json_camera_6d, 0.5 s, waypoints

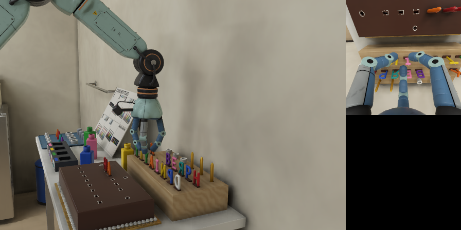R -80 96 986, -4 99 17, 11 -16 98, 26, tips 0 -21 147, 18 10 146, -18 10 147. Base. Camera 433, 2 -98 -17
{"arm": {"position": [-0.080, 0.096, 0.986], "rotation": [-0.994, -0.055, 0.098, 0.106, -0.163, 0.981], "gripper": 0.026, "thumb": [0.000, -0.021, 0.147], "index": [0.018, 0.010, 0.146], "middle": [-0.018, 0.010, 0.147]}, "base": [0.000, 0.000, 0.000]}

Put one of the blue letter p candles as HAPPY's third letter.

{"arm": {"position": [0.042, 0.125, 0.961], "rotation": [-0.997, -0.039, 0.069, 0.075, -0.170, 0.983], "gripper": 0.026, "thumb": [0.000, -0.021, 0.147], "index": [0.018, 0.010, 0.146], "middle": [-0.018, 0.011, 0.147]}, "base": [0.000, 0.000, 0.000]}
